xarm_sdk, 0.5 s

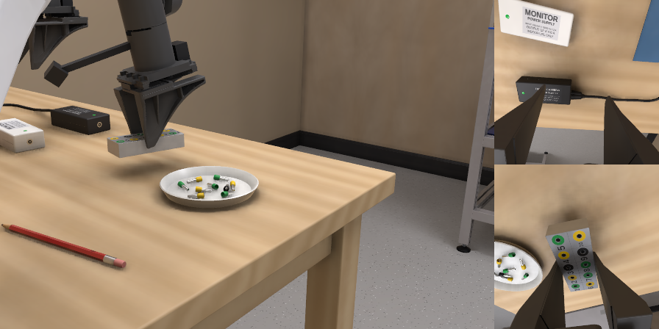R 423 -31 49, 19 -5 -98, 12 99 -3, 40. L 397 296 122, -1 -1 -100, -3 100 -1, 75. Camera 12 -689 264, 65 69 -32, 73 -68 1
right.set_servo_cartesian([422.9, -31.4, 49.3, -178.4, 11.2, 173.4])
right.set_gripper_position(452)
left.set_servo_cartesian([397.0, 295.7, 122.4, -179.7, -0.6, -178.2])
left.set_gripper_position(850)

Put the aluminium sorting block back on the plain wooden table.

right.set_servo_cartesian([423.3, 7.2, 26.9, -177.4, 11.4, 159.8])
right.set_gripper_position(408)
left.set_servo_cartesian([397.0, 295.6, 122.4, -179.7, -0.6, -178.2])
